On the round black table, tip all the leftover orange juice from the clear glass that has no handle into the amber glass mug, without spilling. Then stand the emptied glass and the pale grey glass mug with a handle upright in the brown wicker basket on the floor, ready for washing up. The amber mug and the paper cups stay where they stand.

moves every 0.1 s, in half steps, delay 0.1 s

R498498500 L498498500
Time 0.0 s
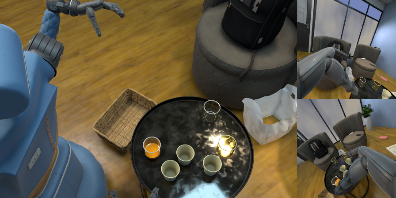C556 R482702310495549587599511499096t517487622i529606624m506607625r482607621e402706224 L455692472565552445425529440096t517513622i529394624m506393625r482393621e373736450

L504502499502504502500
L516506501505508505500
L534514501509514507500
L551524500513520510500
L563528500515526510500
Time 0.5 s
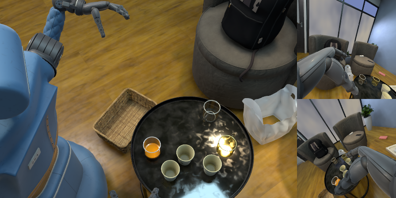C556 R482702309495549587599511499096t517487622i529606624m506607625r482607621e402706224 L462696471555559442418528451096t517513622i529394624m506393625r482393621e376734457

L569530501517528511500
L571532499518530511500
L573532499520530511500
L572532495518528511500
L570532491518528511500
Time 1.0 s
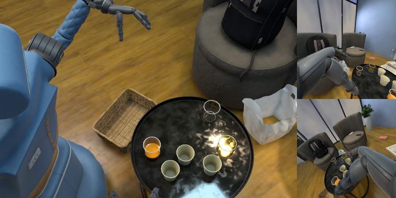C556 R482702310495549587599511499096t517487622i529606624m506607625r482607621e402706224 L480705471533573440406525478096t517513622i529394624m506393625r482393621e386728470

L566534482518528511500
L560536469518528511500
L552538452518530511500
L545540434518530511500
L533540418517526509500
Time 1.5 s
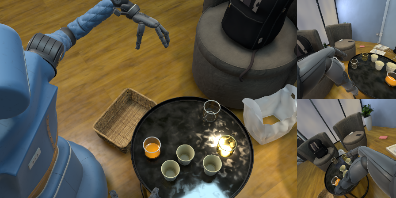C556 R482702310495549587599511499096t517487622i529606624m506607625r482607621e402706224 L496717462507585448402515510096t517513622i529394623m506393625r482393621e401719481

L519538406515522508500
L508536400511520508500
L500532397509518506500
L495530394509514506500
L491528393508514503500
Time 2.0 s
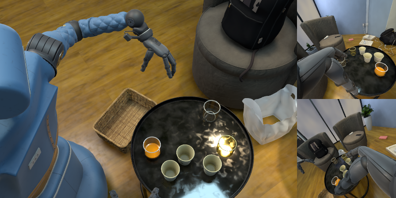C556 R482702310495549587599511499096t517487622i529606624m506607625r482607621e402706224 L499729436491591460405504532096t517513622i529394623m506393625r482393621e411714486

L491528393508514503500e551490500
L490528395507514505500e563492496
L491528393507514505500e573500485
L491530393507514505500e576524466
L492526397505514505500e573544447
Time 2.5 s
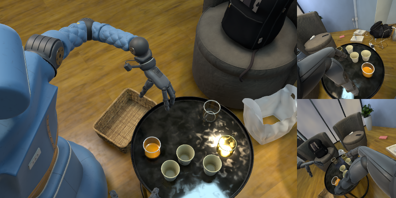C556 R482702309495549587599511499096t517487622i529606624m506607625r482607621e402706224 L496738408481594471411495545096t517513622i529394623m506393625r482393621e426711485

L493524402506512503500e567554436
L495520420506510503500
L493514442504508503500
L495506469
R498496502 L498500489500502500500
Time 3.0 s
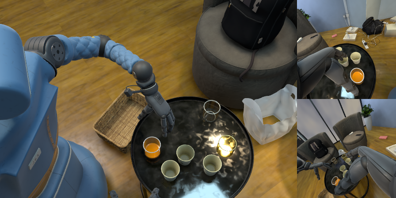C556 R482702309495549587599511499096t517487622i529606624m506607625r482607621e402706224 L494745387475594478416489553096t517513622i529394623m506393625r482393621e441721471

hold
L498496500
hold
R500504500 L498504500
R500520500e506528503 L500520500e506516503
R500538500500500502500e510550502 L500538500500500502500e511530508
